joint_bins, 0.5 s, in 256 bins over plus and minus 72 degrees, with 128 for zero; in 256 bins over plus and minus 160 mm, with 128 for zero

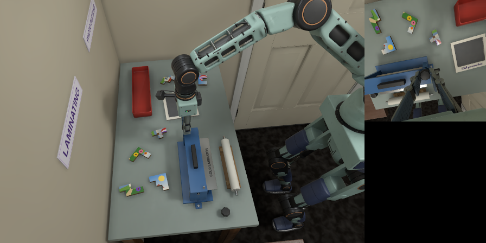R joints 24 51 37 74 -31 65 -172, 634 -34 141, 0 0 -100, 12 -99 0, 28. Torso joints 385. Base. Camera 654 500 925, -1 -58 -82, -100 5 -2

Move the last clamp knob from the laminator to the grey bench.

130 122 127 133 132 128 138 30 128 128 128 128
